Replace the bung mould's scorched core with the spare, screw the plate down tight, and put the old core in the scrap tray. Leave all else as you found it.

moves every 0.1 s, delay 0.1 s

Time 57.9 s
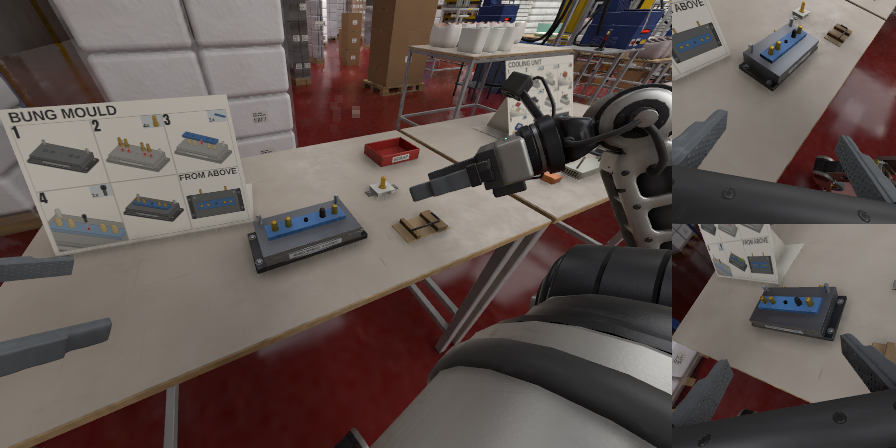C541 R534553334422556529551528582110e603575277 L435557287549560563579501439110e389569198 E463541

hold
R500503500 L500503500
R500510500e500509500 L500510500e500509500
R500518500e500518500 L500518500e500518500
R500523500e499523499 L500523500e500523499
R500525500e499523497 L500525500e501523498
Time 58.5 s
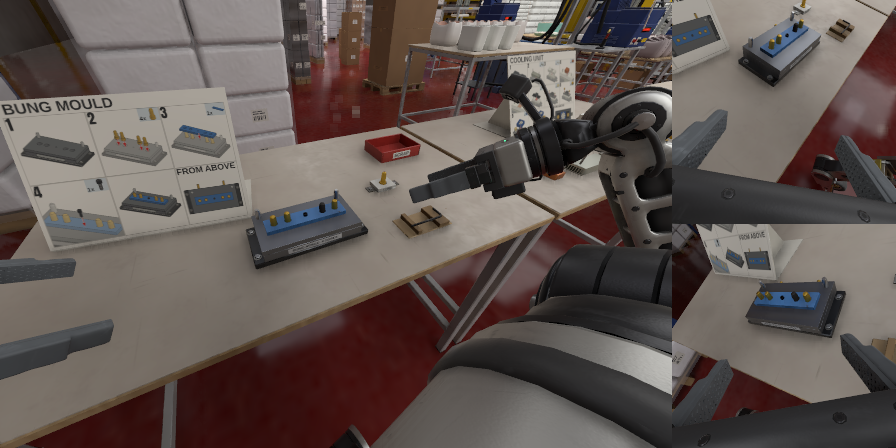C541 R534554334422556529551528582110e603575276 L435558286549560563579500439110e390569198 E463541

R500524500e500522498 L500524500e501522499
R500519500e501520502 L500519500e499520501
R500511500e502515505 L500511500e498515504
hold
hold
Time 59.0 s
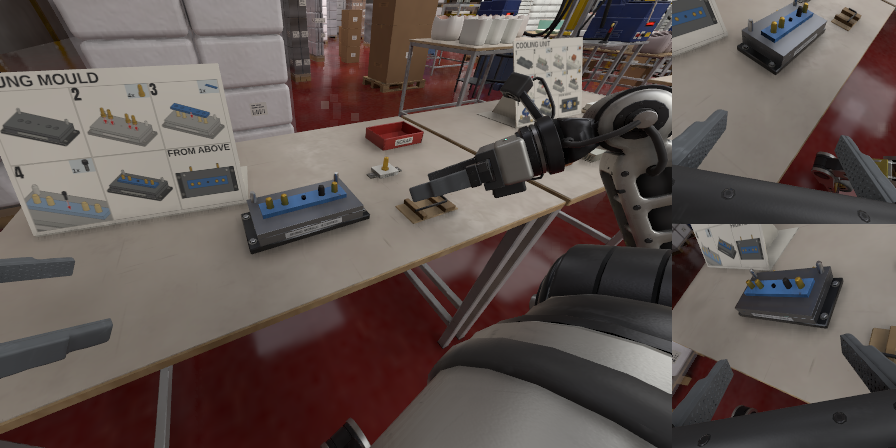C541 R534553334422556529551528582110e603575277 L435556286549560563579500439110e389569198 E463541

hold
hold
R500501500
B500500504
B500500515
B500500532
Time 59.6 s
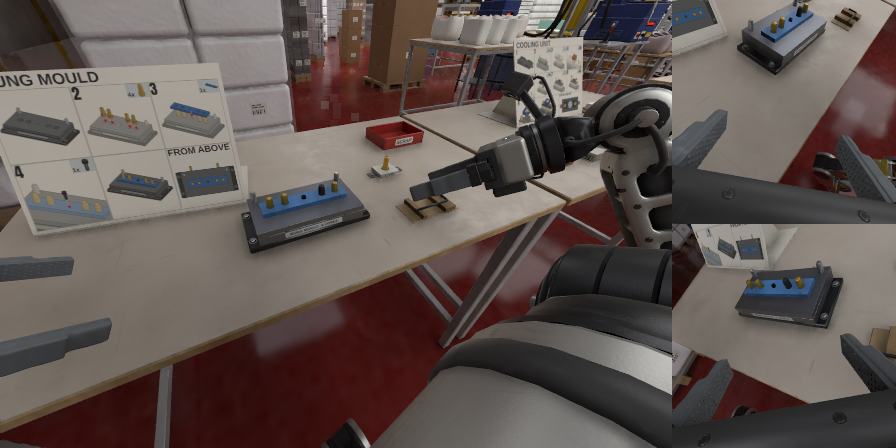C541 R534553334422556529551528582110e603575277 L435557286549560563579501439110e389569197 E463541

R499500500 L499500500 B500500548
L499500499 B500500560
R499500500 B500500564
R499500500 B500500563
B500500555
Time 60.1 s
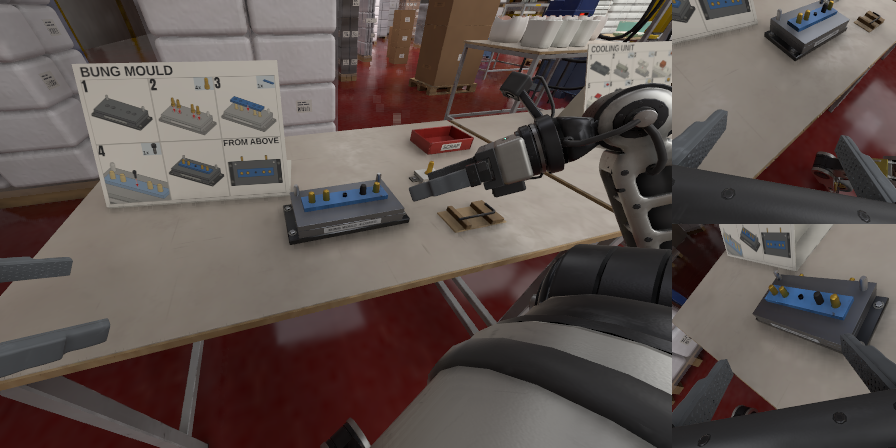C541 R533553334422556529551528582110e602575279 L435557286549560563579501439110e390569195 E463541

B500500542
R501500500 B500500525
hold
R502500500 L501500501 B500500501
B500500501
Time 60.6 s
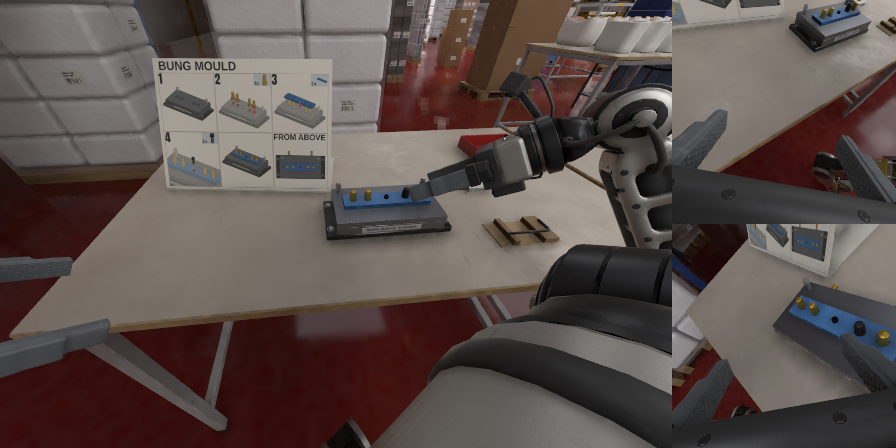C541 R533553334422556529551528582110e603575277 L435557286549560563579501439110e389569198 E463541

B500500504
B500500506
B500500508
B500500509
B500500510
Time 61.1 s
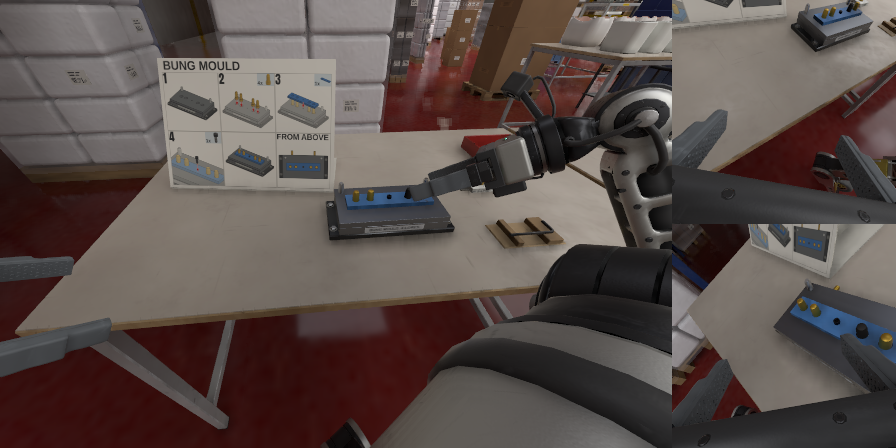C541 R534553334422556529551528582110e603575277 L435557286549560563579501439110e389569198 E463541

B500500511
B500500513
B500500514
B500500514
B500500515
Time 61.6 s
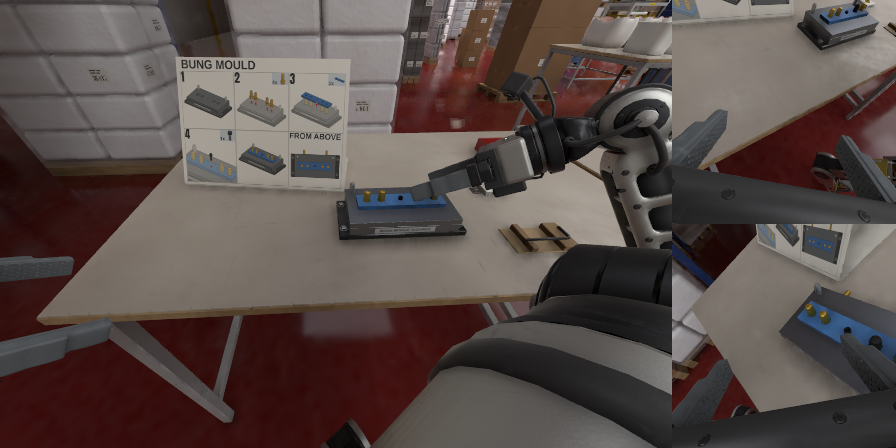C541 R534553334422556529551528582110e603575277 L435557286549560563579501439110e389569198 E463541

B500500516
B500500517
B500500517
B500500518
B500500518
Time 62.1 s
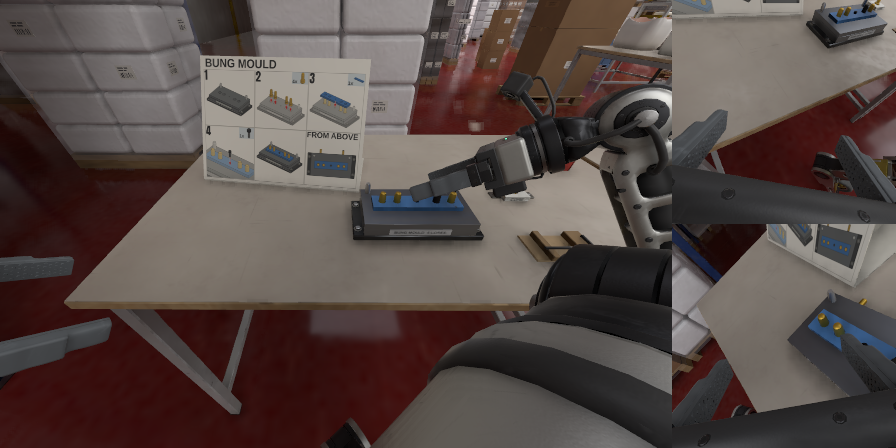C541 R534553334422556529551528582110e603575277 L435557286549560563579501439110e389569198 E463541

B500500518
B500500517
B500500517
B500500517
B500500517
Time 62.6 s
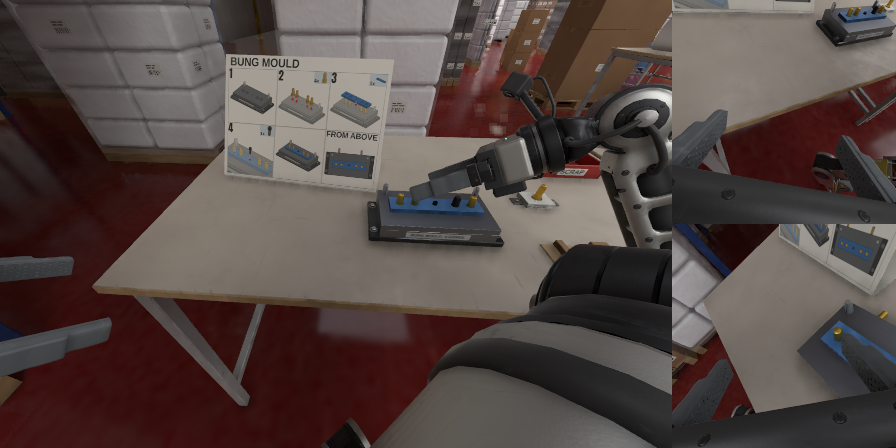C541 R534553334422556529551528582110e603575277 L435557286549560563579501439110e389569198 E463541

B500500517
B500500516
B500500515
B500500513
B500500512
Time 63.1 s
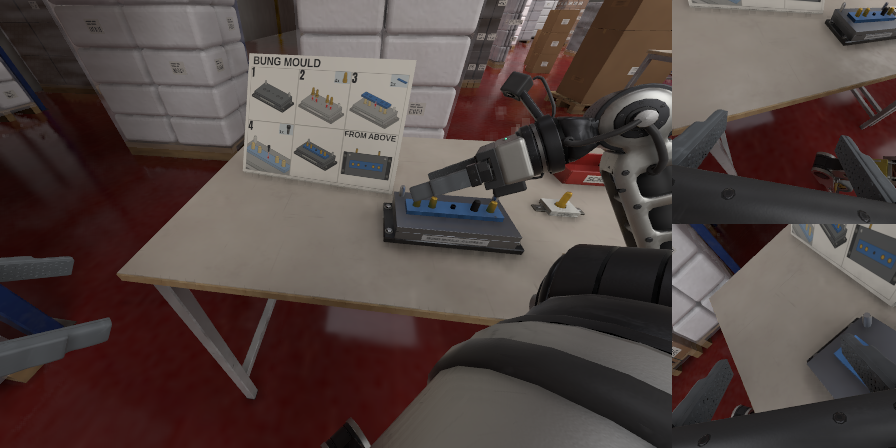C541 R534553334422556529551528582110e603575277 L435557286549560563579501439110e389569198 E463541

B500500511
B500500511
B500500509
B500500507
B500500506
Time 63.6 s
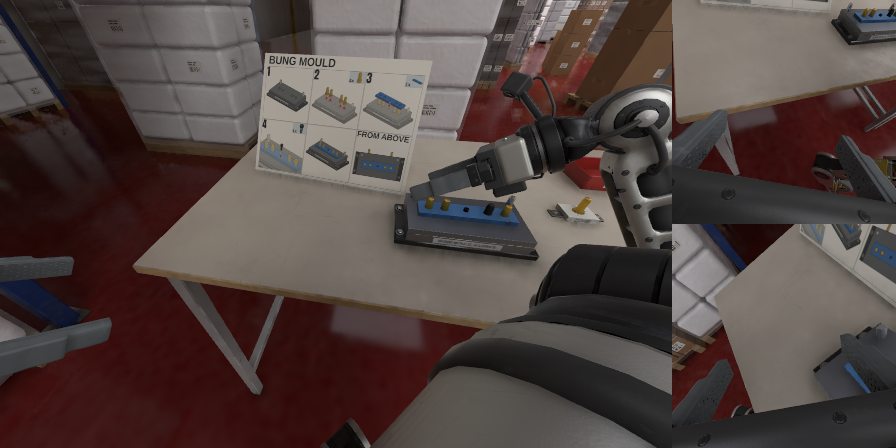C541 R534553334422556529551528582110e603575277 L435557286549560563579501439110e389569198 E463541

B500500505
B500500503
hold
hold
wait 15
B498500498
